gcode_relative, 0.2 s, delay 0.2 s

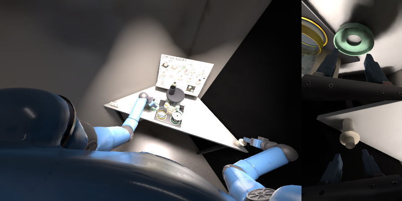R 481 -608 943, 47 0 -88, 1 100 0, 46. L 598 156 875, 36 -31 -88, 65 76 0, 60. Base. Camera 97 22 1715, 53 18 -83, 32 -95 0

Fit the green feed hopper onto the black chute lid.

T2 G91 G1 X0.5 Y0.1 Z-14.5 A-0.5 B-0.1 C0.0 S60.2
